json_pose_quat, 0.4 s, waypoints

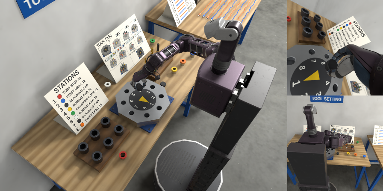R 433 16 971, 0 0 -100, 74 68 0, 32, tips 12 13 105, 19 58 106, 4 58 106, -9 35 47, -18 35 43. Base. Camera -43 730 1997, 32 -52 -79, -84 -54 1
{"arm": {"position": [0.433, 0.016, 0.971], "rotation": [0.001, -0.403, -0.915, 0.002], "gripper": 0.032, "thumb": [0.012, 0.013, 0.105], "index": [0.019, 0.058, 0.106], "middle": [0.004, 0.058, 0.106], "ring": [-0.009, 0.035, 0.047], "little": [-0.018, 0.035, 0.043]}, "base": [0.000, 0.000, 0.000]}

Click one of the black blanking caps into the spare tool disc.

{"arm": {"position": [0.418, 0.102, 0.935], "rotation": [0.002, -0.301, -0.954, -0.001], "gripper": 0.018, "thumb": [0.015, 0.047, 0.094], "index": [0.017, 0.041, 0.100], "middle": [0.004, 0.041, 0.099], "ring": [-0.008, 0.035, 0.047]}}
